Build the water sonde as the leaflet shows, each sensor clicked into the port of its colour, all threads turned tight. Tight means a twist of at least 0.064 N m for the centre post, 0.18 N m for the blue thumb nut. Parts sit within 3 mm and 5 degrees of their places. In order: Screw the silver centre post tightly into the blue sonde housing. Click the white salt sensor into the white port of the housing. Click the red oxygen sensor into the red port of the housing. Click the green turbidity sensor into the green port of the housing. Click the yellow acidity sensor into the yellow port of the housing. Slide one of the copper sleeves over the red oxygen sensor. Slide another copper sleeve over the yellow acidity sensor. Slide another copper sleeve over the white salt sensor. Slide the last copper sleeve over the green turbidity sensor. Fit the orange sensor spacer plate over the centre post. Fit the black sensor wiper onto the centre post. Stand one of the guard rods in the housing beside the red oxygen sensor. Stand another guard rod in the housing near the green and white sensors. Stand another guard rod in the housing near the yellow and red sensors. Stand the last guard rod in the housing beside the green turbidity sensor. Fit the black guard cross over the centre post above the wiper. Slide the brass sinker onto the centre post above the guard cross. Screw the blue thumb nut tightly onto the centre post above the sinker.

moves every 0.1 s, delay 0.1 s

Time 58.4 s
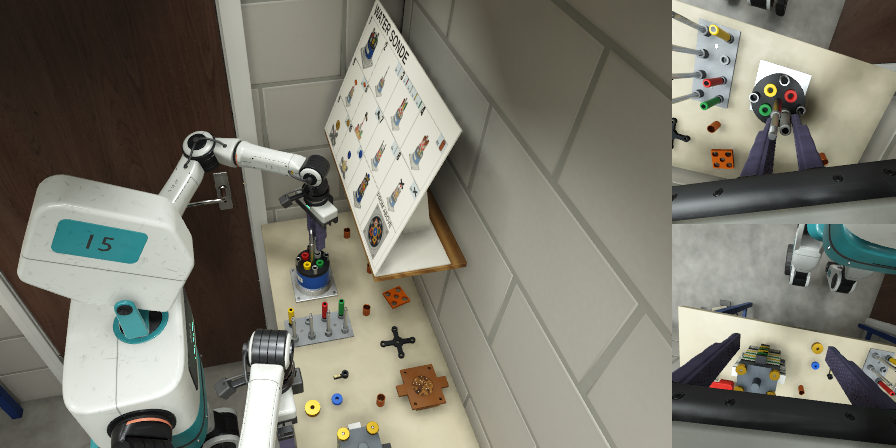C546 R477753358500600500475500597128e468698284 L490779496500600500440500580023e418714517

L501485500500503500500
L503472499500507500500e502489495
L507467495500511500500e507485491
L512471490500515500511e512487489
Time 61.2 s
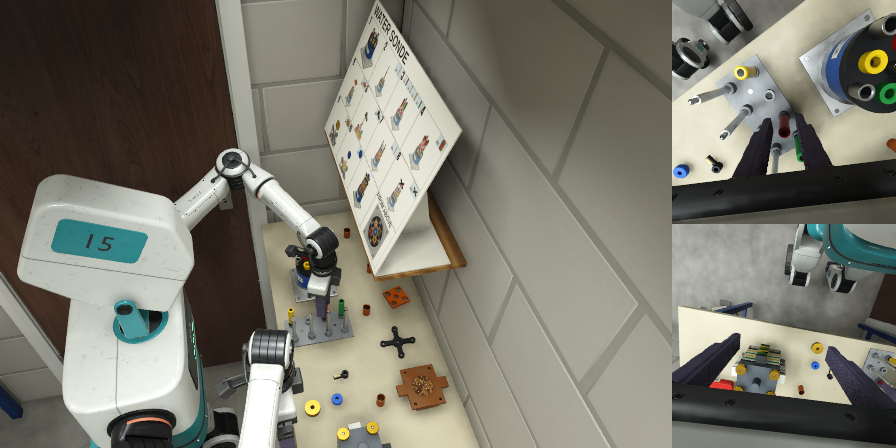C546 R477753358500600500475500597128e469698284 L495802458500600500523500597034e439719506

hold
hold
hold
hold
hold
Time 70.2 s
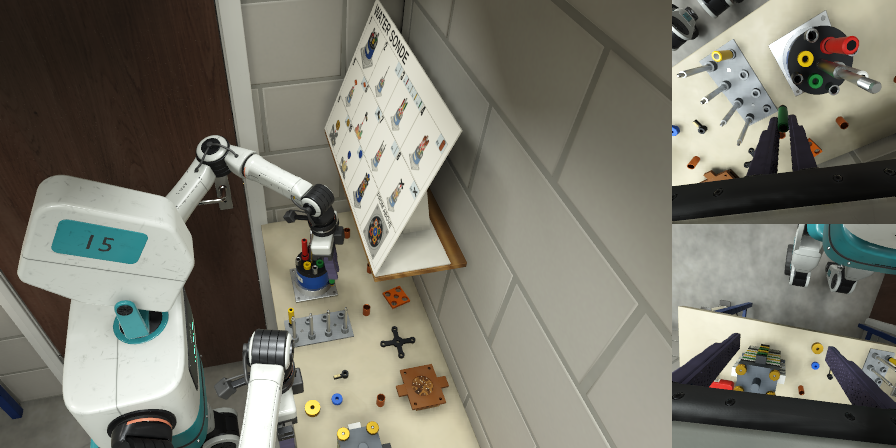C546 R477753358500600500475500597128e468699284 L500778476514599498512500599014e425713513

L485474529500494500500
L486478524501496500500
L489487517501498501500
L494496510500498501500
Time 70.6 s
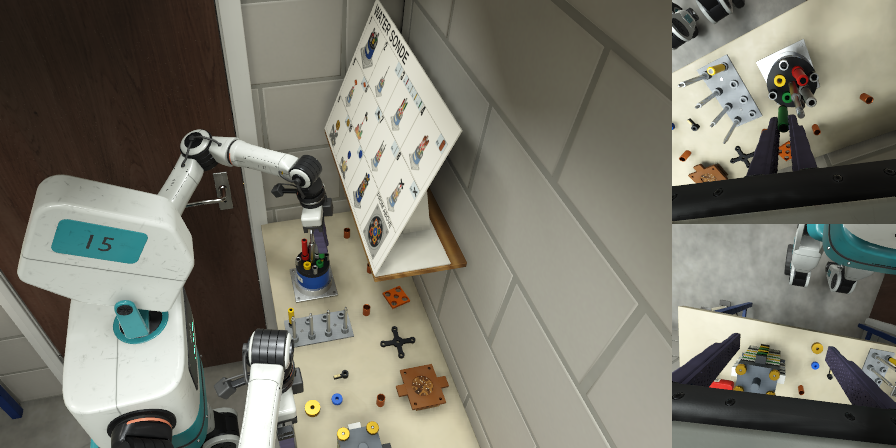C546 R477753358500600500475500597128e468699284 L494769486514599499506500600014e417713517

L498500504500499500500
hold
hold
hold
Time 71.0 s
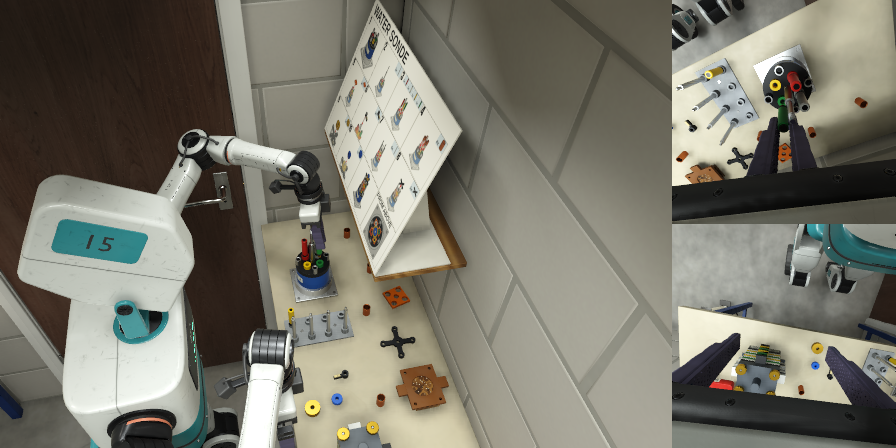C546 R477753358500600500475500597128e468699284 L494769487514599499505500600014e416713517

L500509500
L500518500
L500519501
L500516500e499502501
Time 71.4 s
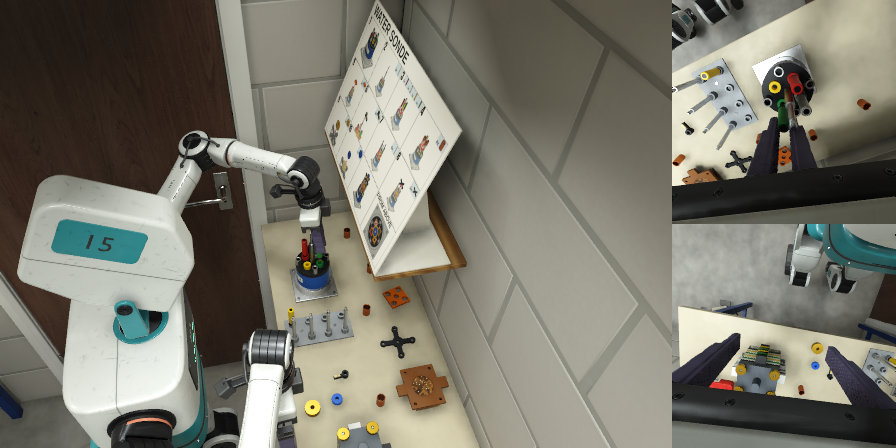C546 R477753358500600500475500597128e468699284 L494775488514599499505500600014e416715518

L500513500
L500512500
L499513500
L499515500
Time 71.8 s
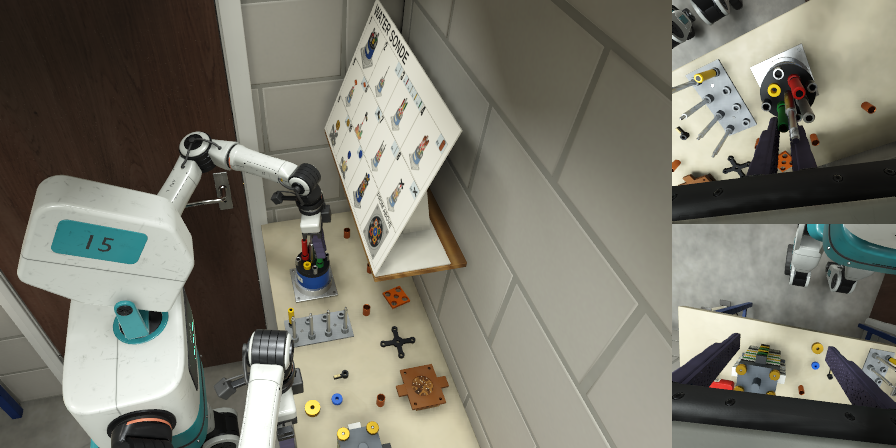C546 R477753357500600500475500597128e468698284 L494778487514599500505500600014e416715518

hold
hold
L499509500
L499503500
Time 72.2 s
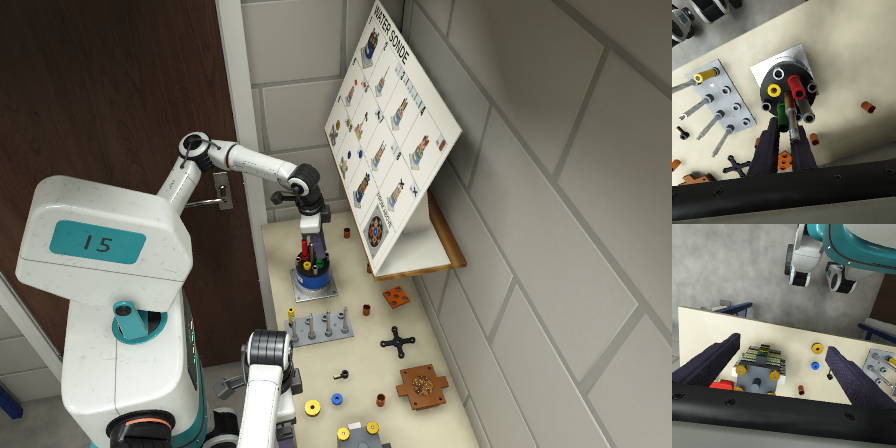C546 R477753357500600500475500597128e468699284 L494779487514599500505500600014e416716518

L499500500
L499498500
L499497500
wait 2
L499498500
L499499500500500500510
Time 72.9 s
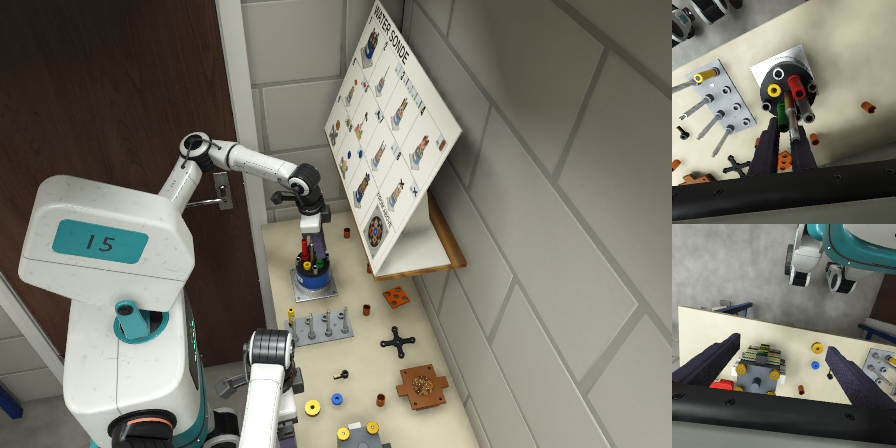C546 R477753358500600500475500597128e468699284 L494779487514599499505500600014e416716518

L499499500500500500509
hold
hold
hold
L500500500
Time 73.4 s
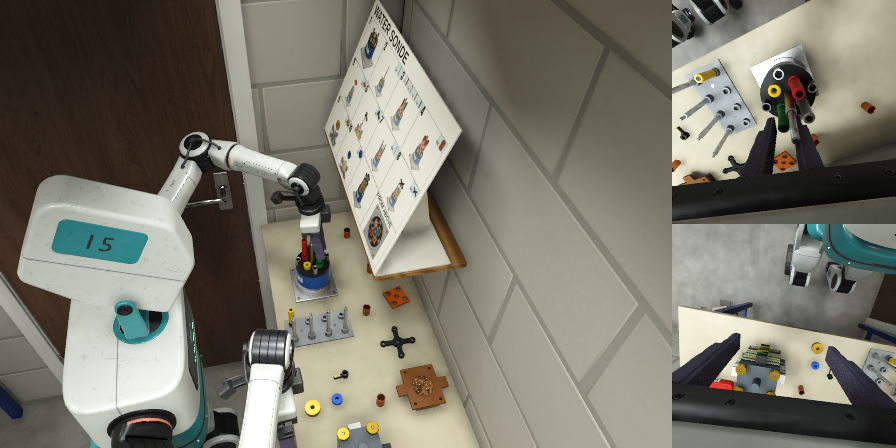C546 R477753358500600500475500597128e468699284 L494778487514599500505500600023e416716518

L500498500
L500486500
L501474498
L502474492500502501500
L502482484500504502511
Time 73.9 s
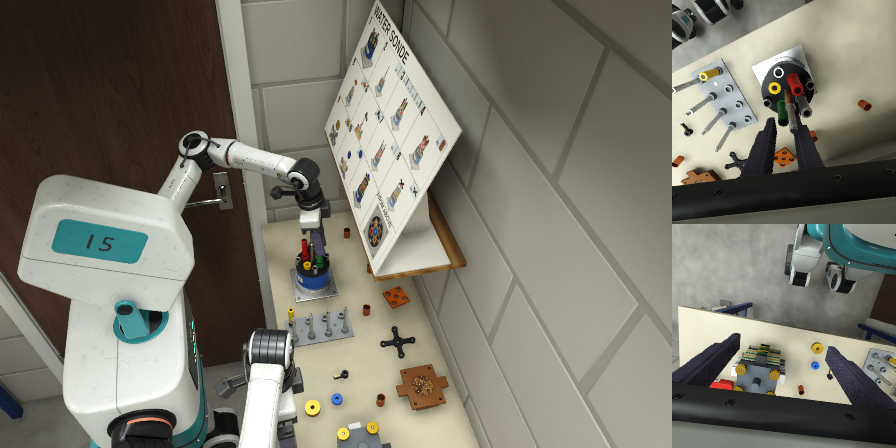C546 R477753358500600500475500597128e468699284 L494771487514599499505500600023e417713517

L499498474500507503500e512491492
L492513464501509504500e512494493
L481521460501511504500e510499495
L473524461501512504500e506502498
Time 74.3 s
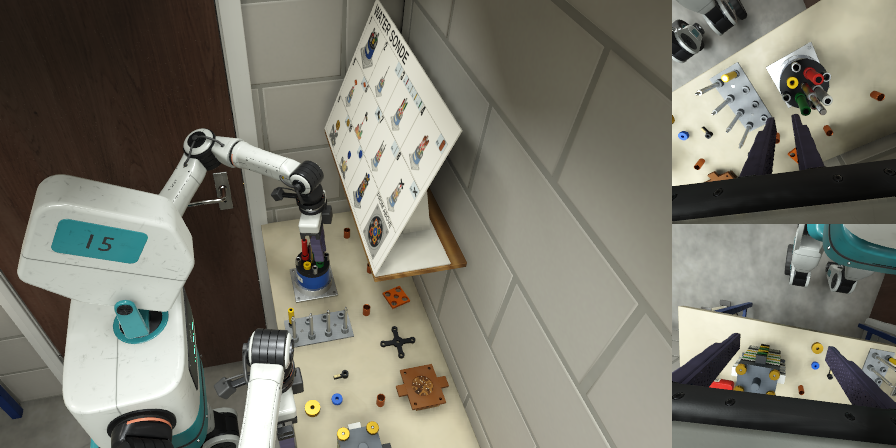C546 R477753358500600500475500597128e468698284 L491772474509600499517499599034e422710514

L469526464501512505500e506502498
L469529467500512505500
L473530472500510504500
L479529478500507503500
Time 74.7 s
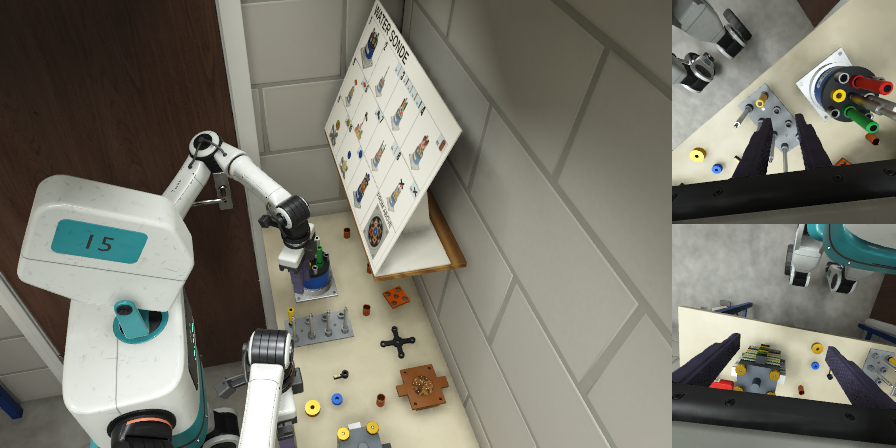C546 R477753358500600500475500597128e468699284 L478784458502600500535499594034e425712513

L488524487
L495518494
L499509498
hold
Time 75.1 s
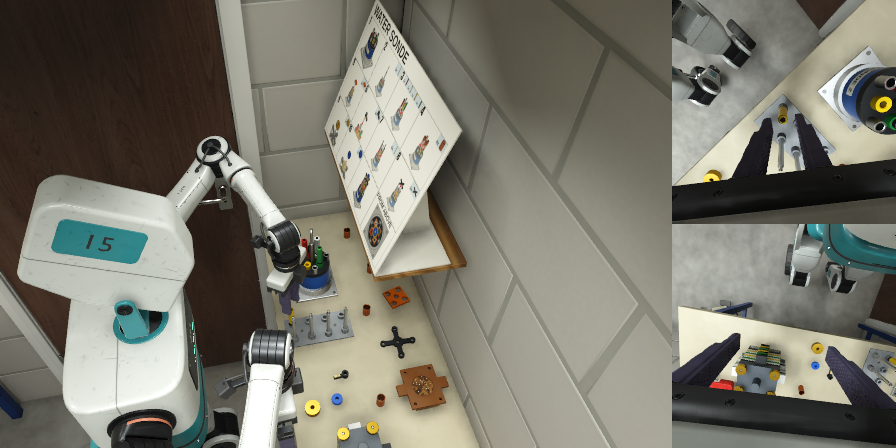C546 R477753358500600500475500597128e468699284 L473794453500600500539500592034e428715512

L500500500
hold
L500502500
L500510500
L501519500
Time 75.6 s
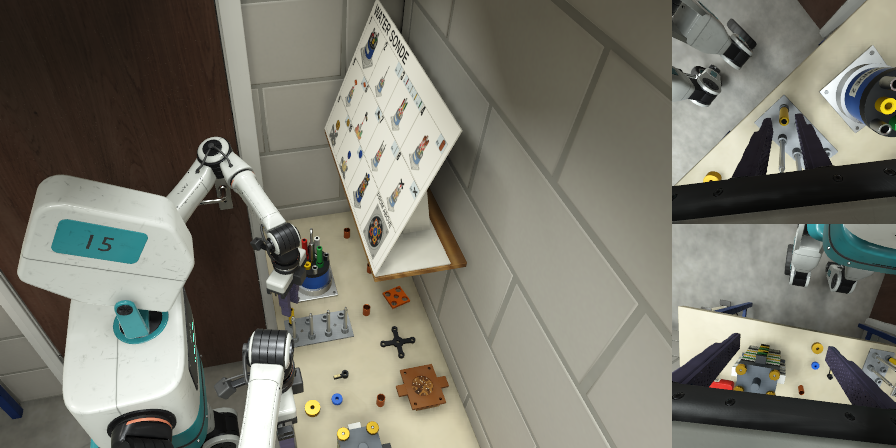C546 R477753358500600500475500597128e468699284 L473795453500600500539500592034e428716512

L500520499e505504498
L500515500500500500466
L500508500
hold
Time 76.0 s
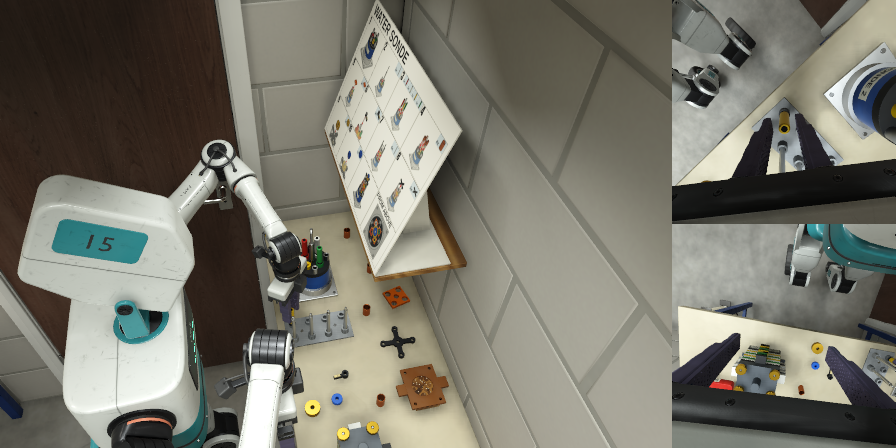C546 R477753358500600500475500597128e468699284 L473802453500600500539500592034e430718512

hold
hold
hold
L500498500
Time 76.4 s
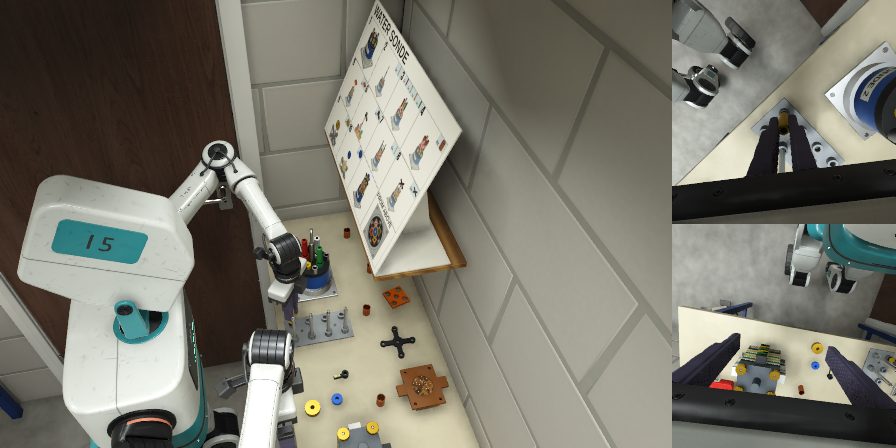C546 R477753358500600500475500597128e468699284 L473803453500600500539500592014e430718512

L500487501
L501475503500498500500
L503466512500490500500
L505463523500480500500
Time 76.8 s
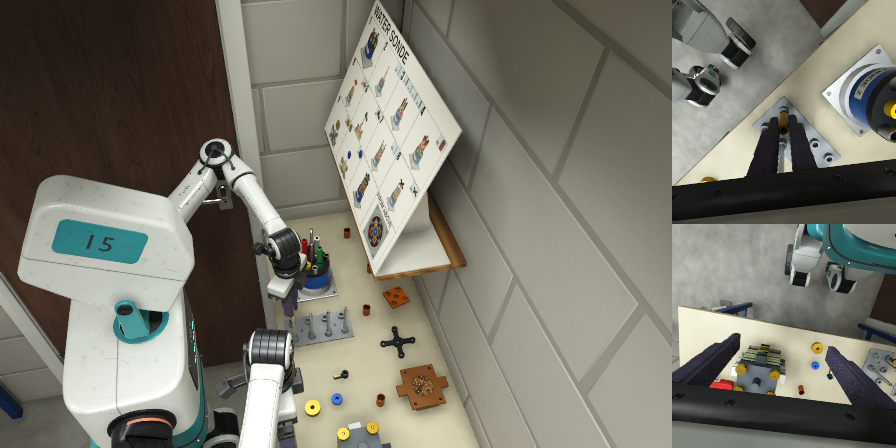C546 R477753358500600500475500597128e468699284 L474795454500600500536500593014e426715513

L509466533500473500500
L511470538501469501500e482491505
L513472539501468501500e485490503
L514473539501469500500
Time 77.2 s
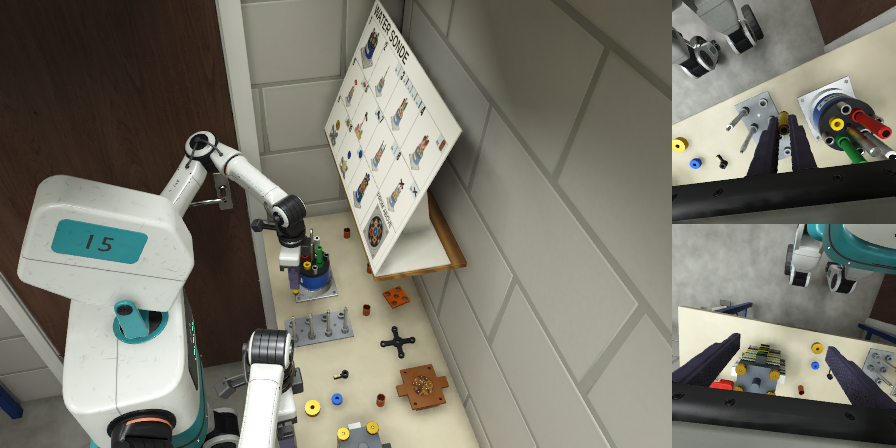C546 R477753358500600500475500597128e468699284 L478780469500600500494500600014e418711516

L512475535501473500500
L509479530501479500500
L506487521501487500500
L504495512501493500500
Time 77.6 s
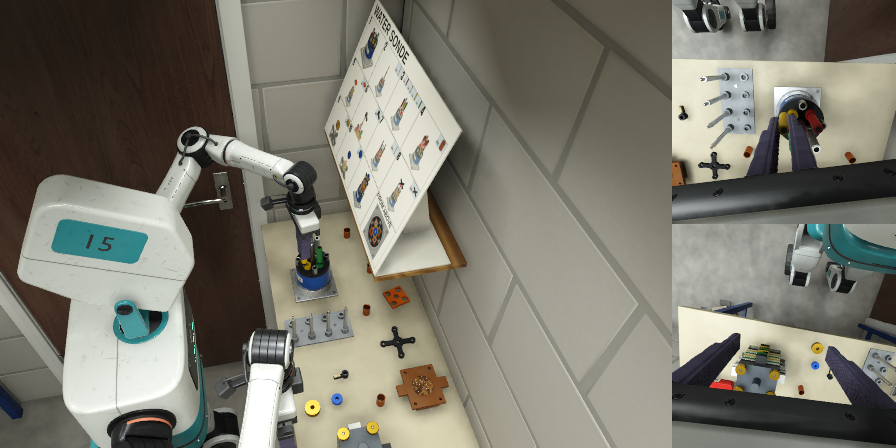C546 R477753358500600500475500597128e468699284 L483770484500600500458500591014e416710516

L502499506
hold
hold
hold
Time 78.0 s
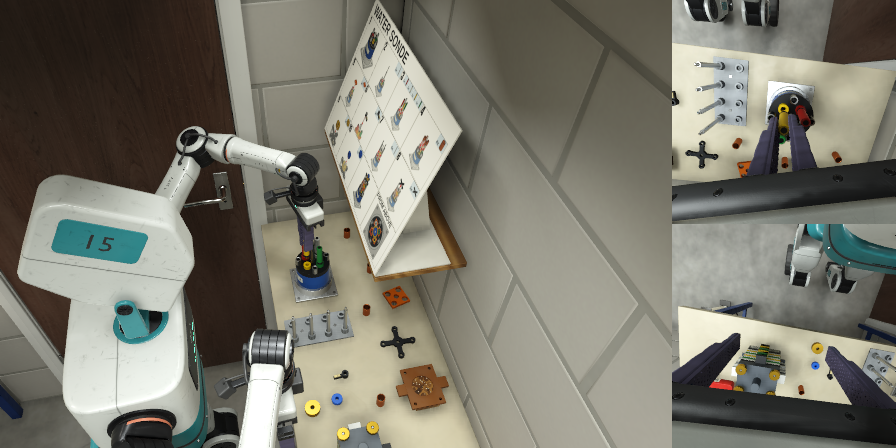C546 R477753358500600500475500597128e468699284 L483769486500600501454499589014e416710516

L500510499
L500519499
L500519499
L500515499499500499500
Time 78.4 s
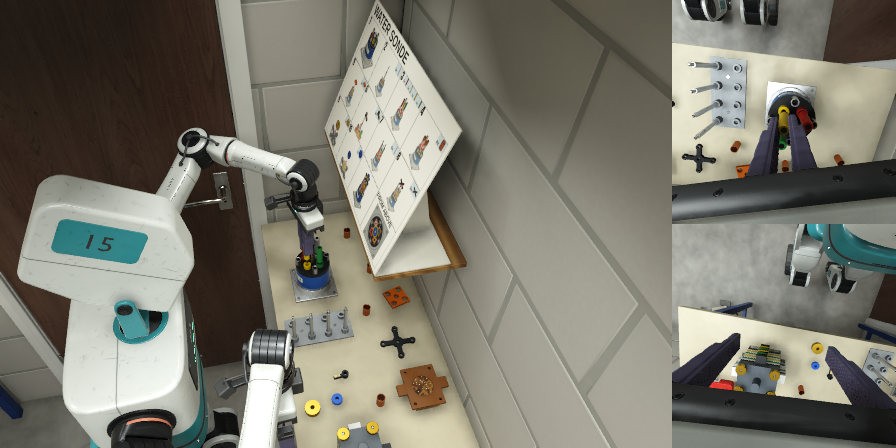C546 R477753358500600500475500597128e468699284 L483776485499600501454499589014e416712517

L500513500
L500513500
L501512500e501501500
L500514499
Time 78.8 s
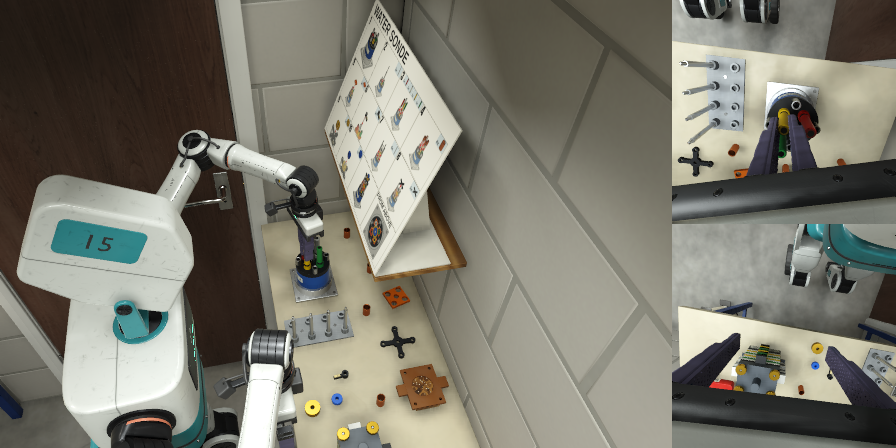C546 R477753358500600500475500597128e469698284 L484779486500600500454500589014e416713518

L500515499
L500514499
L500509499
L500503499
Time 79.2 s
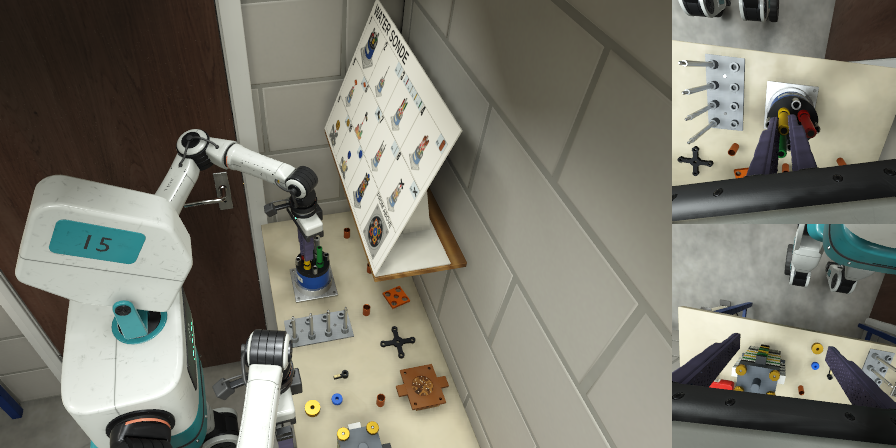C546 R477753358500600500475500597128e469699284 L484779486501600501454500589014e415713518

L500500499
L500498499
L500497499
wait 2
L500498499
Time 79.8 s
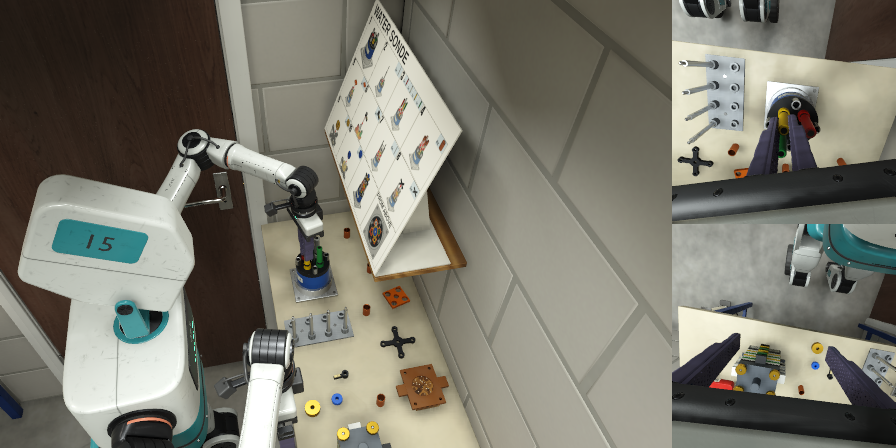C546 R477753358500600500475500597128e468698284 L484779486501600500454500589014e415713518

L500499499500500501510
L500499499500500501509
hold
hold
L499499500
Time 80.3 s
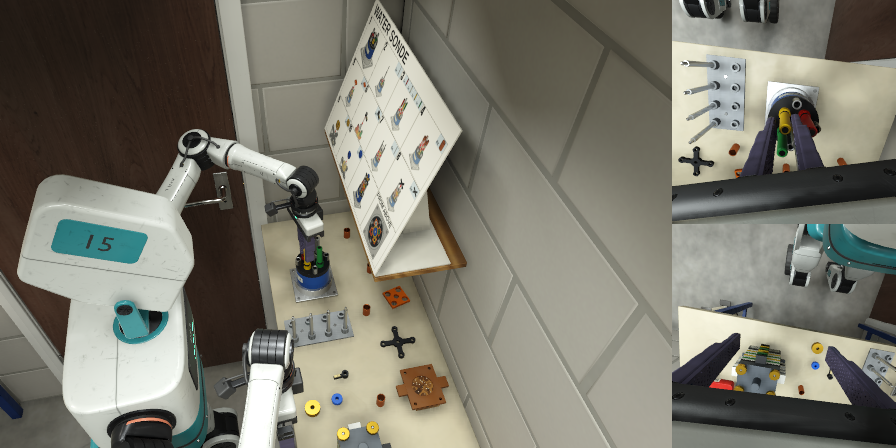C546 R477753358500600500475500597128e468698284 L484779485500600500455500589023e416713517

L499489501
L499477501500499500500
L492470505499494501500
L484469512499487502500
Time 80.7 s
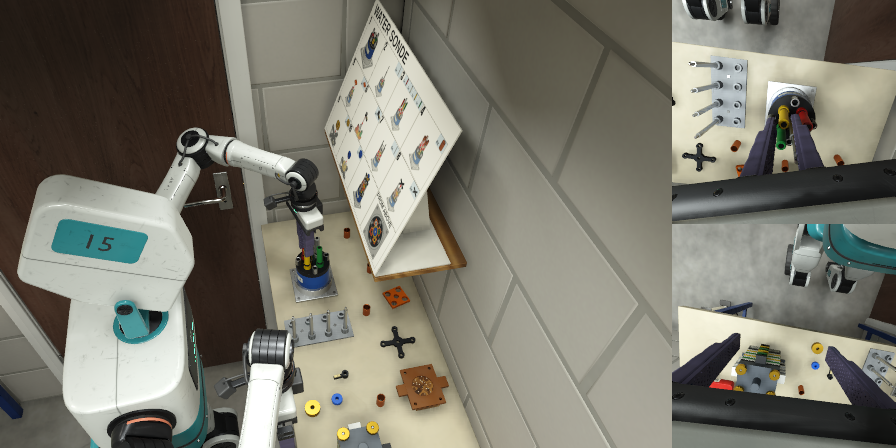C546 R477753358500600500475500597128e468698284 L482770486500600500451500587023e414711517

L480478522498480503500e481496504
L482490528497475503500
L493505531497471503500
L503517530497469504515
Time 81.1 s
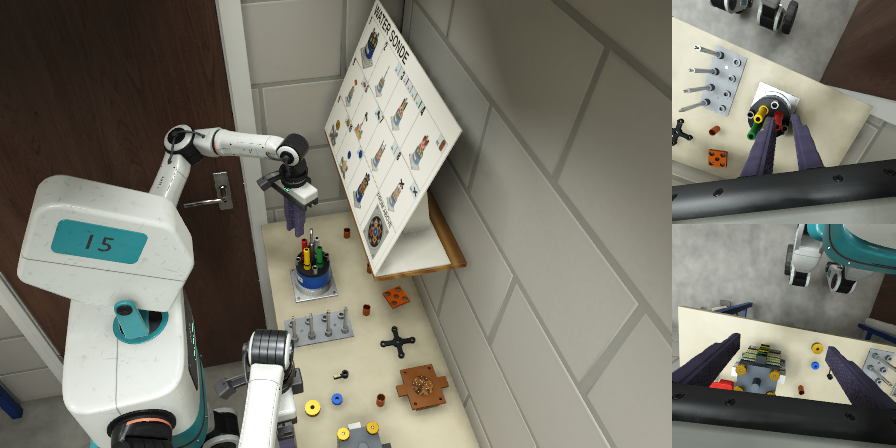C546 R477753358500600500475500597128e468699284 L476765498497600495423501564023e407712520

L511524527496469503500
L515525523496469502500
L516525521496468502500e506506500
L518525519496467501500e506505500
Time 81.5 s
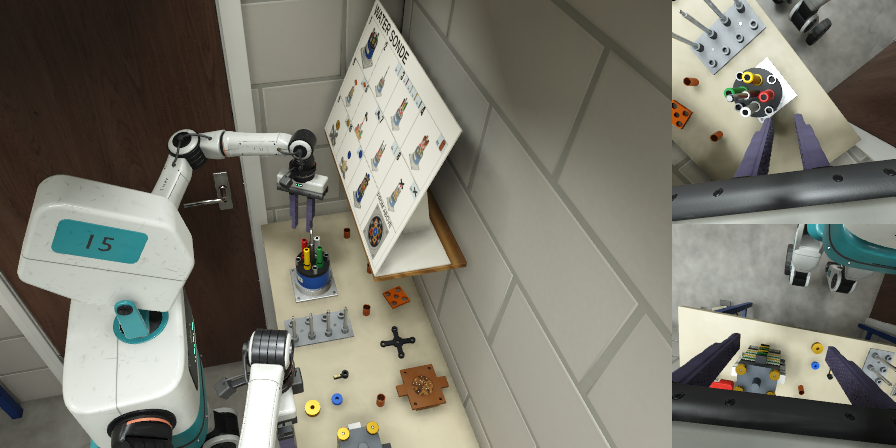C546 R477753358500600500475500597128e468699284 L481776509497599486402499520038e409716520

L519525518496467499500e505507501
L520525518496468499500
L521525518495468498500
L522525519495467498500
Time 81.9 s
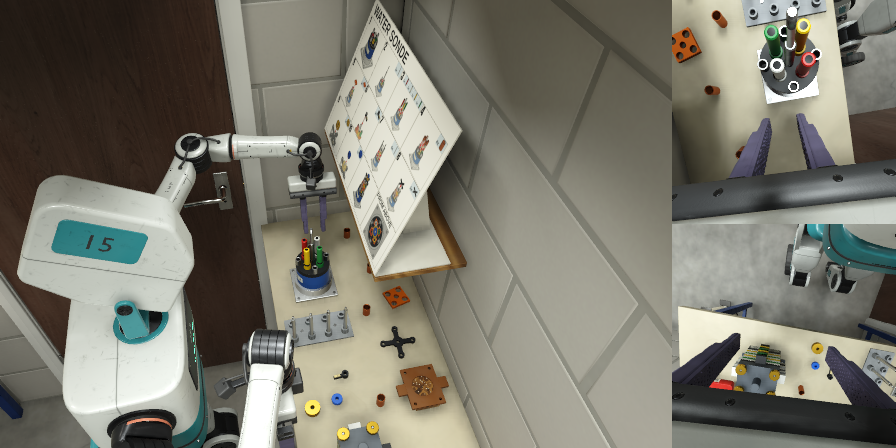C546 R477753358500600500475500597128e468699284 L490787516506598479405499470038e412720520

L523525520496467497500
L524525520497468497500
L525524522497469496500
L527523525497470496500
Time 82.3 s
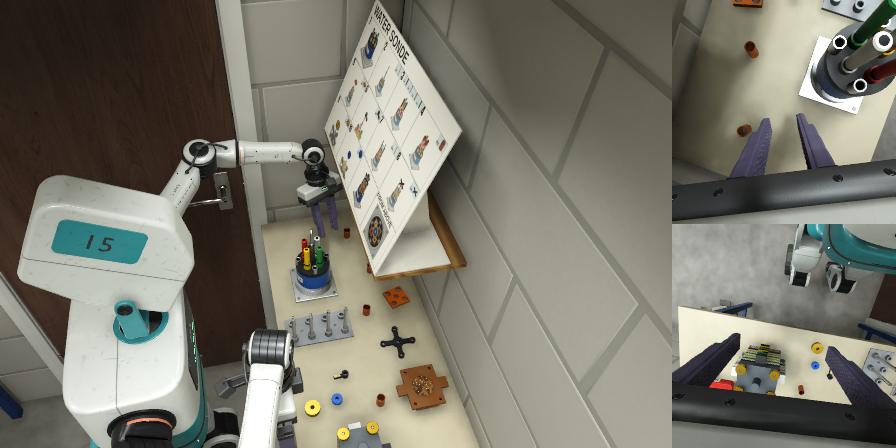C546 R477753358500600500475500597128e468699284 L501798526520596480431499428038e415725520

L527519527498473496500
L525514527499477496500e516505495
L518508521500485497500
L510503513500492498500
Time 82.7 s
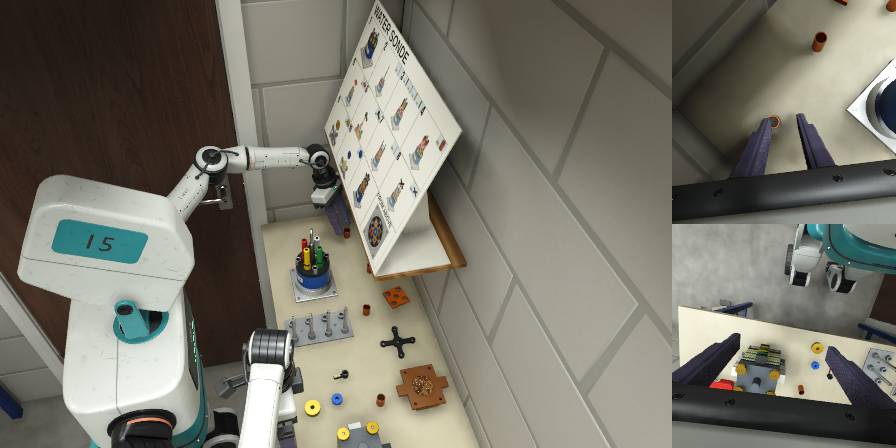C546 R477753358500600500475500597128e468698284 L511805537531594486459499409038e422728518

L504501506
hold
hold
L499508500
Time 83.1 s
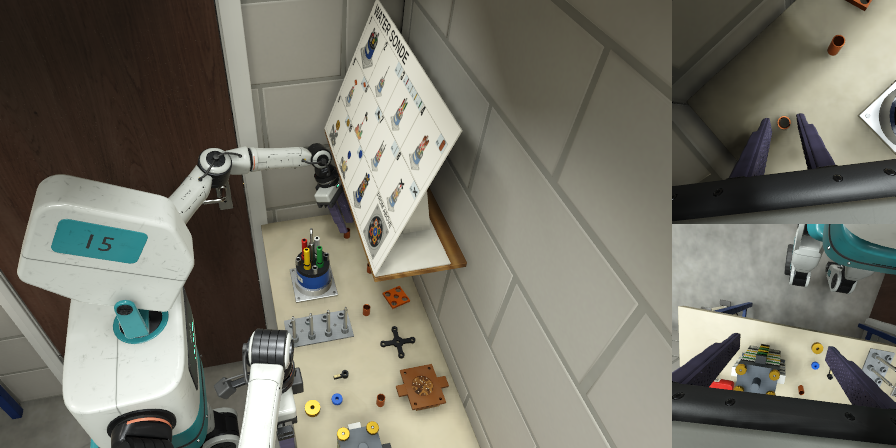C546 R477753358500600500475500597128e468698284 L512805538532594486461500408038e423728518

L499515501
L499516501
L500511501500500500462
L500506500
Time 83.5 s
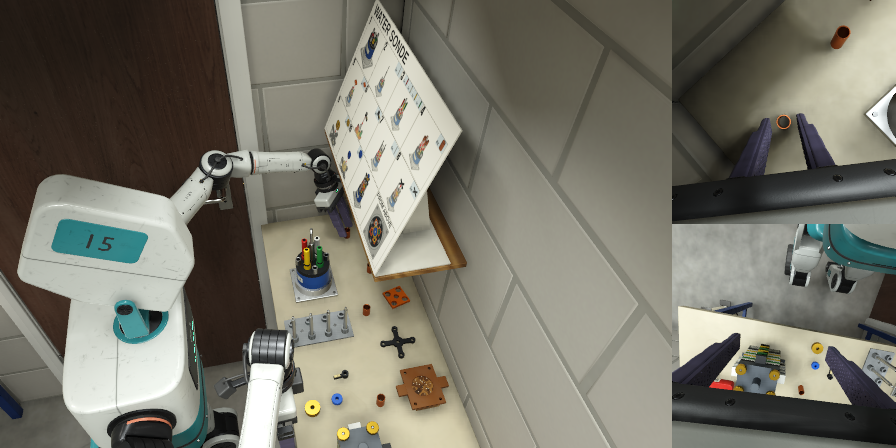C546 R477753358500600500475500597128e468698284 L512811539532594486461500408038e423731518

hold
hold
hold
hold
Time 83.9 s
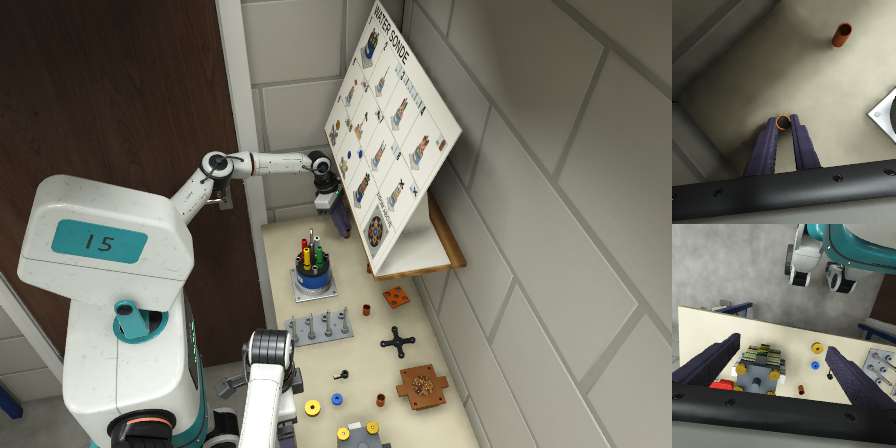C546 R477753358500600500475500597128e468698284 L512811538532594487461500408020e423731518

L499498500
L496490496
L491481489500502500500
L482474479500509500500
L475471471500515501500
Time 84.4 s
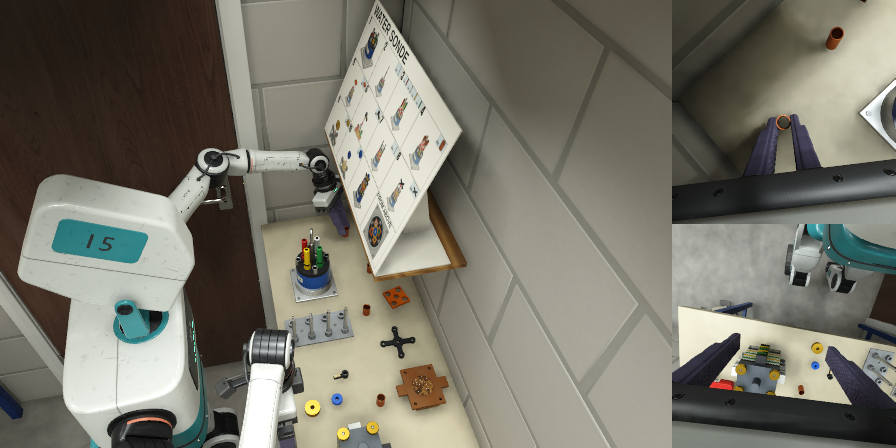C546 R477753358500600500475500597128e469698284 L509806535531594486459500409020e416727521

L473470467500520501500
L473469467499524501500
L475466468499526501500
L477463469499526501500e490490500
